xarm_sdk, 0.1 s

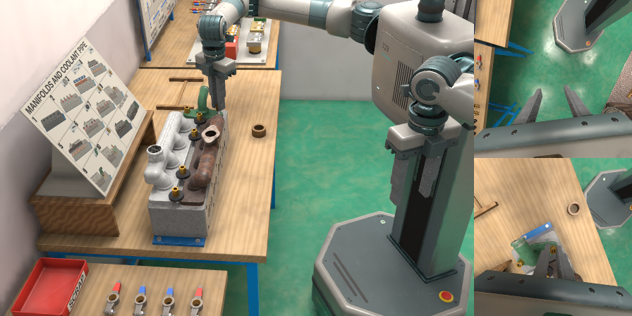R 552 -309 155, 0 0 -100, -49 87 0, 16. L 354 403 289, 0 0 -100, -100 2 0, 58. Base. Camera 912 1019 970, -24 -76 -60, -94 33 -4
right.set_servo_cartesian([551.9, -309.0, 155.3, 179.9, 0.1, -150.4])
right.set_gripper_position(109)
left.set_servo_cartesian([354.4, 403.0, 288.6, -179.9, 0.0, -90.9])
left.set_gripper_position(383)
base.move(0.0, 0.0, 0.0)

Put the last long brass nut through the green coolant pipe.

right.set_servo_cartesian([551.9, -309.1, 149.1, 180.0, 0.0, -150.4])
right.set_gripper_position(1)
left.set_servo_cartesian([354.5, 403.1, 288.6, -179.9, -0.1, -90.9])
base.move(-0.1, 0.0, 0.0)
